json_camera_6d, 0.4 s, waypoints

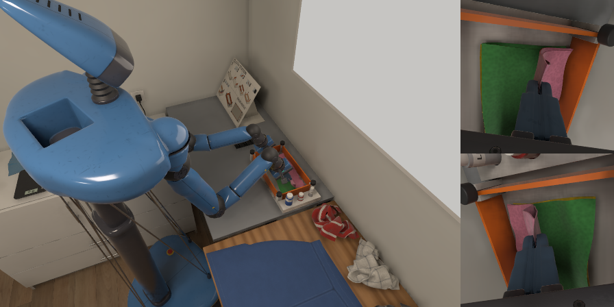R 283 118 1371, 50 48 72, -79 59 16, 2. L 222 5 1492, 51 49 71, 79 -59 -16, 2. Base. Camera 1133, -4 -71 -70
{"right": {"position": [0.283, 0.118, 1.371], "rotation": [0.349, 0.645, -0.680, -0.791, 0.592, 0.155], "gripper": 0.002}, "left": {"position": [0.222, 0.005, 1.492], "rotation": [-0.341, -0.644, 0.685, 0.790, -0.591, -0.162], "gripper": 0.002}, "base": [0.000, 0.000, 0.000]}

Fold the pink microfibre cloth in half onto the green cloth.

{"right": {"position": [0.260, 0.147, 1.386], "rotation": [0.349, 0.642, -0.682, -0.850, 0.523, 0.057], "gripper": 0.000}, "left": {"position": [0.198, 0.033, 1.508], "rotation": [-0.342, -0.647, 0.681, 0.854, -0.516, -0.061], "gripper": 0.000}, "base": [0.000, 0.000, 0.001]}
